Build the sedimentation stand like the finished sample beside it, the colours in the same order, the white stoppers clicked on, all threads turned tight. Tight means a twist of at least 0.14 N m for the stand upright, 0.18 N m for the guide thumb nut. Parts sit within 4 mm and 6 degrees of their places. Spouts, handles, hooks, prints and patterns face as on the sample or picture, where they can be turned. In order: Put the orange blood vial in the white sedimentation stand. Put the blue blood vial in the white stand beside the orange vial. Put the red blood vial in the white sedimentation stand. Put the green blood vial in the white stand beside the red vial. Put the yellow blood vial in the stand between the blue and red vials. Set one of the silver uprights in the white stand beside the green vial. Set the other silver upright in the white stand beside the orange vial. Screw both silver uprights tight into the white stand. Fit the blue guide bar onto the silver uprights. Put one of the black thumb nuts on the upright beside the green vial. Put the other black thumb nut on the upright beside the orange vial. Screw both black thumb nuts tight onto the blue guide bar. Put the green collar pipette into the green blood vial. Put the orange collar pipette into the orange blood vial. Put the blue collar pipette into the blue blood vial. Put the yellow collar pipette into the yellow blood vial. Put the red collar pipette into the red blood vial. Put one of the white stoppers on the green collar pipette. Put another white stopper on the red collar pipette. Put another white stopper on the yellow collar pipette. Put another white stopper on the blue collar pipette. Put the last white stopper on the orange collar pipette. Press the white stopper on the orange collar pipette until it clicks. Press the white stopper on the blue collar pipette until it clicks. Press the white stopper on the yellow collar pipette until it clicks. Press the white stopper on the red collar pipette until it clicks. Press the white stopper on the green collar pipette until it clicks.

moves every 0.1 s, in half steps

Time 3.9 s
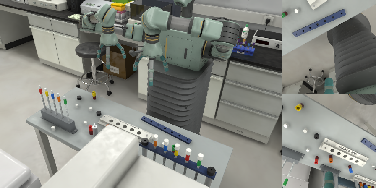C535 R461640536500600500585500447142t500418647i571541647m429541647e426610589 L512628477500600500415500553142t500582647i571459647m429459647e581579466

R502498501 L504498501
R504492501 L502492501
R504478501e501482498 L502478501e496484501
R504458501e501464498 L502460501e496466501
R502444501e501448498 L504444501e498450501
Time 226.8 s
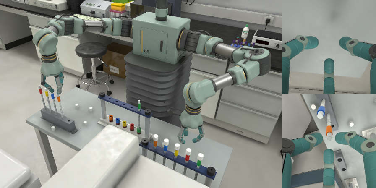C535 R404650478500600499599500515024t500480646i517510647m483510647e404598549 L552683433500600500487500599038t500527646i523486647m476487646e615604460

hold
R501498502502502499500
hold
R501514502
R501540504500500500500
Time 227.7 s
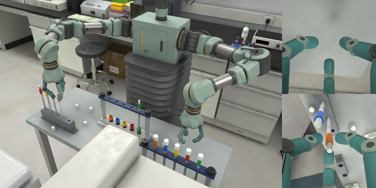C535 R404659478500600500599500515024t500480646i517510647m483510647e403604549 L552683433500600500487500599038t500527646i523486647m476487646e615604460

hold
hold
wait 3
R501498502
R502498501
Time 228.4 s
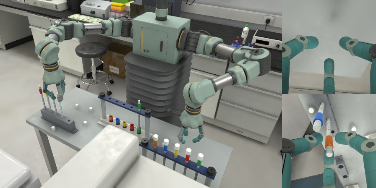C535 R404661478500600500599500515024t500480646i517510647m483510647e402605549 L552683433500600500487500599038t500527646i523486647m476487646e615604460

hold
hold
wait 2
Rt500505500i495497500m505497500
hold
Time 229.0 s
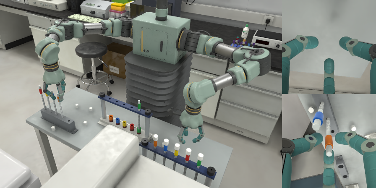C535 R404661478500600500599500515022t500481646i517509647m483509647e403605549 L552683433500600500487500599038t500527646i523486647m476487646e615604460

Ri495497499m505497499
Rt500505500i494497499m506497499
Rt500505500i495497500
Rm504498500
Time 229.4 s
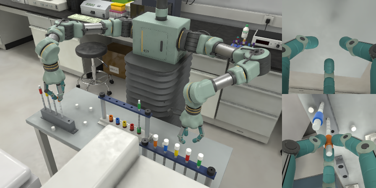C535 R404661478500600500599500515011t500487647i511506647m489506647e403605549 L552683433500600500487500599038t500527646i523486647m476487646e615604460

Rt500502499i496498498m504498498
Rt500505496i492496494m508495495
Rt500508495i489494492m511493492
Rm511494493
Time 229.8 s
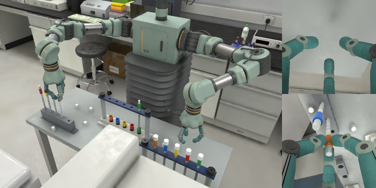C535 R404661478500600500599500515009t500487646i510506646m489506646e403605549 L552683433500600500487500599038t500527646i523486647m476487646e615604460

R501494502m510495494
R501488504
R501472504
R501452504
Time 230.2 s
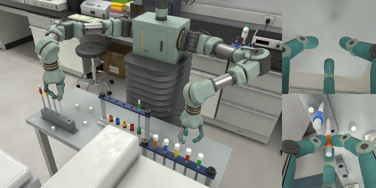C535 R404659478500600500599500515008t500487646i510506646m489506646e403604549 L552683433500600500487500599038t500527646i523486647m476487646e615604460

R501422504
R503394503
R518376505
R543372504
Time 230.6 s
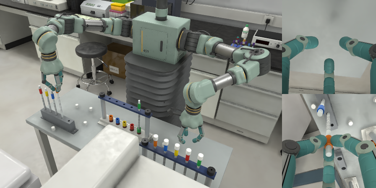C535 R405646478500600500599500515008t500487646i510506646m489506646e405595549 L552683433500600500487500599038t500527646i523486647m476487646e615604460

R571380506
R594394508502500499500
R609408510
R619418509
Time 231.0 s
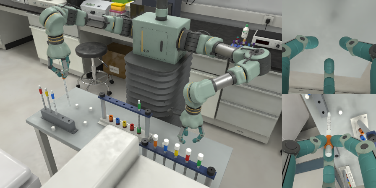C535 R417628479500600500599500515008t500487646i510506646m489506646e410584548 L552683433500600500487500599038t500527646i523486647m476487646e615604460

R624426510e538462474
R628434510
R631442512501500498500
R635446513
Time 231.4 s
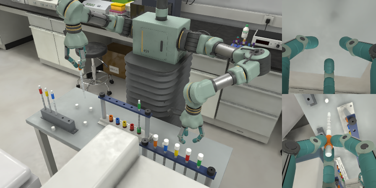C535 R437618480500600500599500515008t500487646i510506646m489506646e416578544 L552683433500600500487500599038t500527646i523486647m476487646e615604460

R631454512
R622462512
R603474509
R580488510
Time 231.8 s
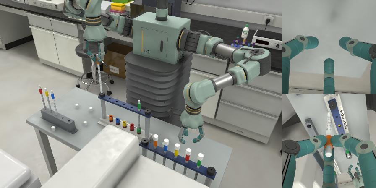C535 R456612481500600501599499515008t500487646i510506646m489506646e423574539 L552683433500600500487500599038t500527646i523486647m476487646e615604460

R554498507
hold
hold
hold
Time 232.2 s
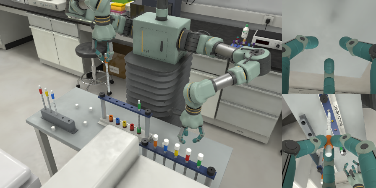C535 R463612482501600501599499515008t500487646i510506646m489506646e425574537 L552683433500600500487500599038t500527646i523486647m476487646e615603460

hold
R504520505499500502500
R507540504
R507550504497500503500
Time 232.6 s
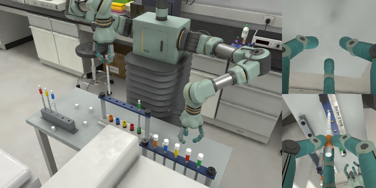C535 R464615482500600501599500515008t500487646i510506646m489506646e425575536 L552683433500600500487500599038t500527646i523486647m476487646e615603460

R503544503499500502500
R501526504
hold
hold
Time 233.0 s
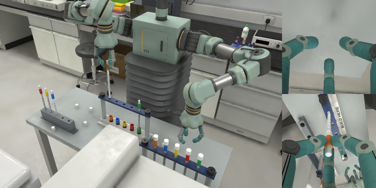C535 R464620482499600500599501515008t500487646i510506646m489506646e423579535 L552683433500600500487500599038t500527646i523486647m476487646e615604460

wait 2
R499500502i491495495m509494495
hold
R499502502
R499504502
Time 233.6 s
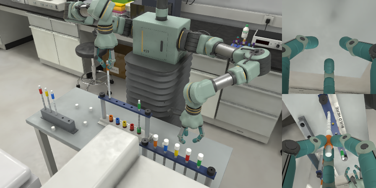C535 R464620482499600500599501515008t500487646i510506646m489505646e423579535 L552683433500600500487500599038t500527646i523486647m476487646e615604460

R499508504
R499512504
R499510504
hold
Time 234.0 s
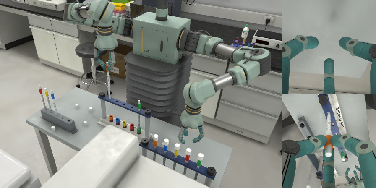C535 R464622482499600500599501515008t500487646i510506646m489505646e422581535 L552683433500600500487500599038t500527646i523486647m476487646e615604460

hold
hold
hold
R499522504
R499548504
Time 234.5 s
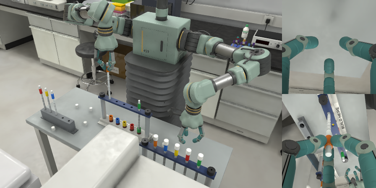C535 R464623482499600500599501515008t500487646i510506646m489505646e422581535 L552683433500600500487500599038t500527646i523486647m476487646e615603460

R499582502
R499604502
R499610502
R499604504
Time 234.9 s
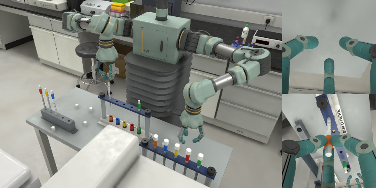C535 R464637481499600500599501515008t500487646i510506646m489505646e419591533 L552683433500600500487500599038t500527646i523486647m476487646e615604460

R501588504e486574489
R501572504
R501560504
R499552504
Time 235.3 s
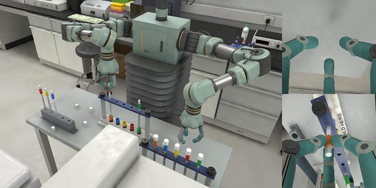C535 R464650482499600500599501515008t500487646i510506646m489505646e417601532 L552683433500600500487500599038t500527646i523486647m476487646e615604460

R499544504
R499534504
hold
hold
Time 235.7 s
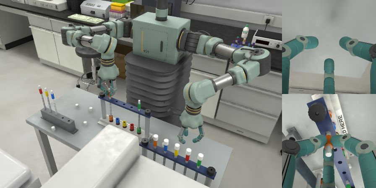C535 R464657482499600500599501515008t500487646i510506646m489505646e416606532 L552683433500600500487500599038t500527646i523486647m476487646e615604460

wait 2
Rt500504498i496497497m505497497
Rt500501500i499500500m501500500
Rt500498500i501501500m499501500
Rt500497500i502501500m497501500
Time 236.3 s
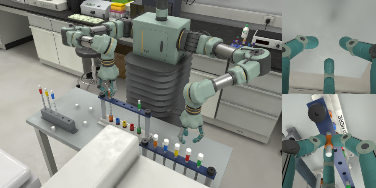C535 R464657482499600500599501515011t500486646i511506646m488506646e416606532 L552683433500600500487500599038t500527646i523486647m476487646e615604460

Rt500496500i503502500m497502500
Rt500495500i505503500m495503500
R501498502
hold
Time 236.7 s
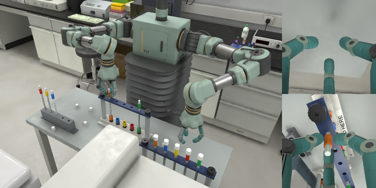C535 R464657482499600500599501515021t500481646i516509646m484509646e416606532 L552683433500600500487500599038t500527646i523486647m476487646e615604460

Ri502501500
hold
R499488504m500501500
R499470504
R497438503
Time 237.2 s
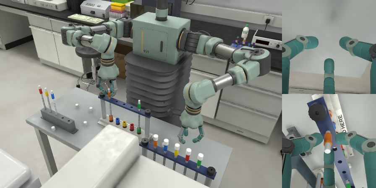C535 R464655482499600500599501515023t500481646i517510646m483510646e416605532 L552683433500600500487500599038t500527646i523486647m476487646e615604460

R492404502
R476384505
R452382506
R421400507
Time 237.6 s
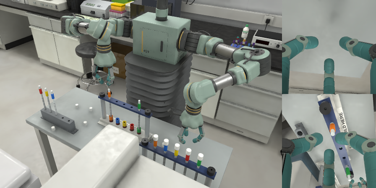C535 R460638482499600500599501515024t500481646i517510646m483510646e417594534 L552683433500600500487500599038t500527646i523486647m476487646e615604460

R392424509
R373452508499500498500
R365476508
R360494508
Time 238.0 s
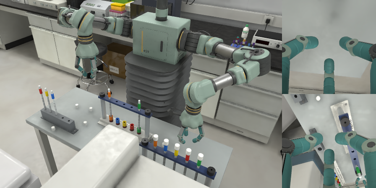C535 R441631482500600500599500515024t500481646i517510646m483510646e412587543 L552683433500600500487500599038t500527646i523486647m476487646e615604460

R360510508
R363522509
R365532508
R367542508
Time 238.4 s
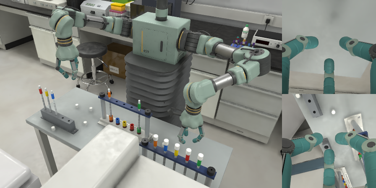C535 R420635482500600500599500515024t500481646i517510646m483510646e406588550 L552683433500600500487500599038t500527646i523486647m476487646e615604460

R369550507
R379558508
R392562509
R417560508
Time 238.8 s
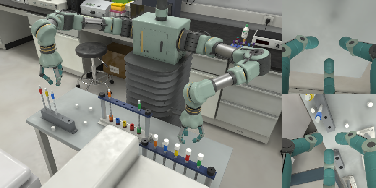C535 R401644483500600500599500515024t500480646i517510646m483510646e403593553 L552683433500600500487500599038t500527646i523486647m476487646e615604460

R443554506
R468542505
hold
R494510502
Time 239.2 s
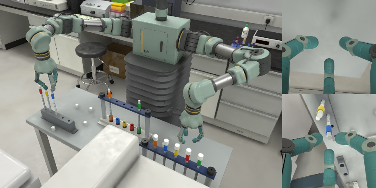C535 R395650483500600500599500515024t500480646i517510646m483510646e401598554 L552683433500600500487500599038t500527646i523486647m476487646e615604460

hold
hold
hold
R501526504
R501552504
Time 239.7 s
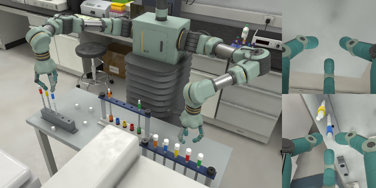C535 R395651483500600500599500515024t500480646i517510646m483510646e401599554 L552683433500600500487500599038t500527646i523486647m476487646e615604460

R501562504
R499550504
R501530504
hold
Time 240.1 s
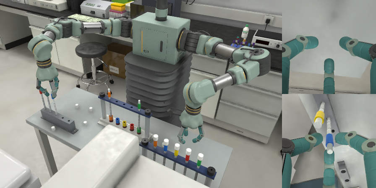C535 R395660483500600500599500515024t500480646i517510646m483510646e400604554 L552683433500600500487500599038t500527646i523486647m476487646e615604460

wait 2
R501498502
hold
Rt500504500i497498500m503498500
Ri496498500m504497500
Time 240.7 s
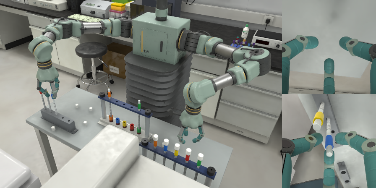C535 R395661483500600500599500515023t500481646i517509646m483510646e400604554 L552683433500600500487500599038t500527646i523486647m476487646e615604460

Rt500504500
Rt500504500i496498500m504497500
Rt500504500i496498500m504498500
Rt500504500i496498500m504498500
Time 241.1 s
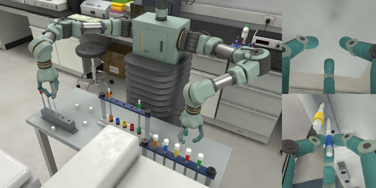C535 R395661483500600500599500515012t500486646i512507646m488507647e400604554 L552683433500600500487500599038t500527646i523486647m476487646e615604460

Rt500505500i496498500m505498500
Rt500502499i497498498m504498498
Rt500505497i492495495m508495495
Rt500508495i489493492m511493492
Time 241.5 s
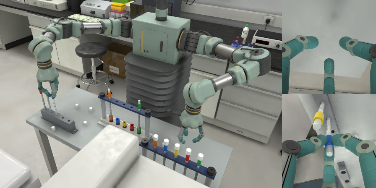C535 R395661483500600500599500515009t500488646i511506646m489506647e400604554 L552683433500600500487500599038t500527646i523486647m476487646e615604460

Ri489494493
R501490504i490495494m510494494
R501482504t500507496i490495495
R501460504
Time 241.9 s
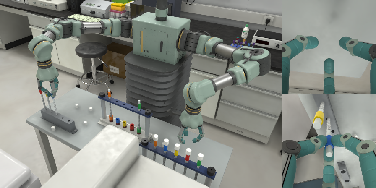C535 R395660483500600500599500515008t500488646i511506646m490506646e400604554 L552683433500600500487500599038t500527646i523486647m476487646e615604460

R501440502
R502408501
R506384498
R524374489
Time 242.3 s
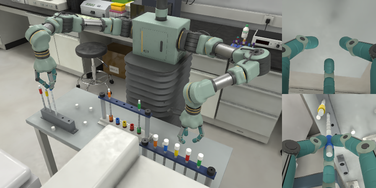C535 R395646483500600500599500515008t500488646i511506646m490506646e402597553 L552683433500600500487500599038t500527646i523486647m476487646e615604460

R545374476
R569388465
R590400457
R604416455501500498500
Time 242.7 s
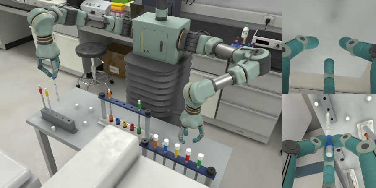C535 R406629477500600500599500515008t500488646i511506646m490506646e409585548 L552683433500600500487500599038t500527646i523486647m476487646e615604460

R615426458
R620438463e563468444
R626444469e558474450
R631450478
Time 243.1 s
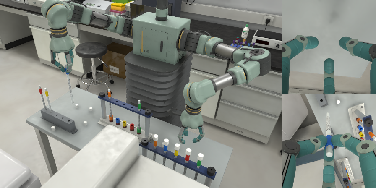C535 R425619471501600501599499515008t500488646i511506646m490506646e419579540 L552683433500600500487500599038t500527646i523486647m476487646e615604460

R633456486
R636462496
R637466506
R638472516
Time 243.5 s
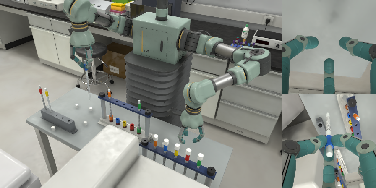C535 R446613470500600501599500515008t500488646i511506646m490506646e426575535 L552683433500600500487500599038t500527646i523486647m476487646e615603460

R636476525
R627482529501500498500
R613488531
R588498530
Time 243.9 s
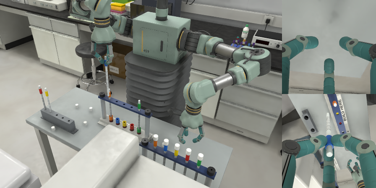C535 R464611473501600501599499515008t500488646i511506646m490506646e432573532 L552683433500600500487500599038t500527646i523486647m476487646e615603460

R564504525
R539506518
hold
hold
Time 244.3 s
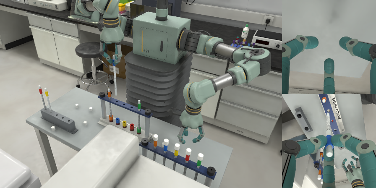C535 R472612476501600501599499515008t500488646i511506646m490506646e433574531 L552683433500600500487500599038t500527646i523486647m476487646e615603460

hold
hold
R501520504
R503540503502500501500
R503550503
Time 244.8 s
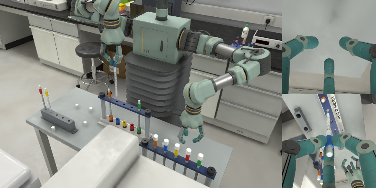C535 R473614476501600501599499515008t500488646i511506646m490506646e432575530 L552683433500600500487500599038t500527646i523486647m476487646e615603460

R503544503
R501528504
hold
hold
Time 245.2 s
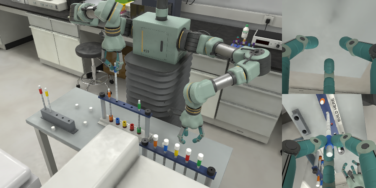C535 R473620476501600503599499515008t500488646i511506646m490506646e431579529 L552683433500600500487500599038t500527646i523486647m476487646e615603460

hold
hold
R499498502
R496500501
R497502503
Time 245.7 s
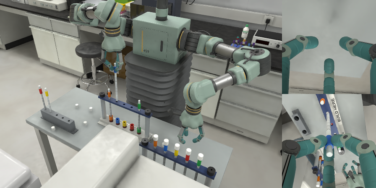C535 R473620476501600503599499515008t500488646i511506646m490506646e431579529 L552683433500600500487500599038t500527646i523486647m476487646e615603460

R499504502
R499508504
R499512504
R499510504
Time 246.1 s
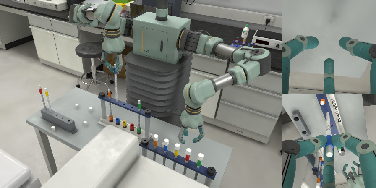C535 R473622476501600503599499515008t500488646i511506646m490506646e430580528 L552683433500600500487500599038t500527646i523486647m476487646e615603460

hold
hold
hold
R499520504
R499548504
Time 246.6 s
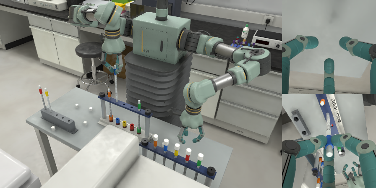C535 R473623476500600503599499515008t500488646i511506646m490506646e430581528 L552683433500600500487500599038t500527646i523486647m476487646e615603460

R499582502e480570483
R499606502
R499612502
R501604504
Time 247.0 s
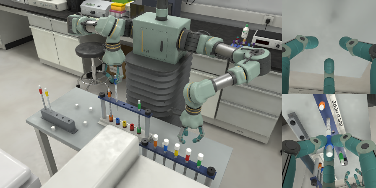C535 R473638476500600503599499515008t500488646i511506646m490506646e426593526 L552683433500600500487500599038t500527646i523486647m476487646e615603460

R501586504
R501570504
R501560504
R499554504
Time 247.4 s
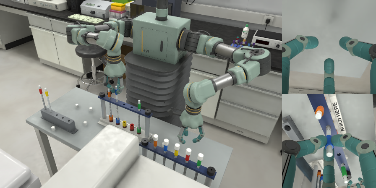C535 R473650476500600503599499515008t500488646i511506646m490506646e424602525 L552683433500600500487500599038t500527646i523486647m476487646e615603460

R499544504
R499532504
R499518502
R499508502
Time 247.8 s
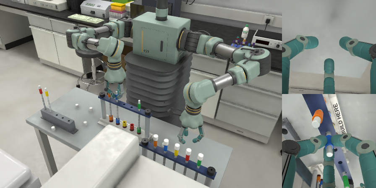C535 R473657476501600503599499515008t500488646i511506646m490506646e424606525 L552683433500600500487500599038t500527646i523486647m476487646e615603460

hold
hold
Rt500505498i492497496m507495496
Rt500502499i497499499m502498499
Rt500499500i501500500m499500500
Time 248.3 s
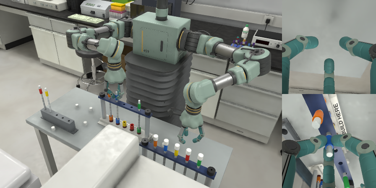C535 R473657476501600503599499515010t500487646i511506646m489506646e424607525 L552683433500600500487500599038t500527646i523486647m476487646e615603460

Rt500498500i502501500m498501500
Rt500497500i503502500m497502500
Rt500496500i504502500m497502500
Rt500495500i504503500m496503500
hold
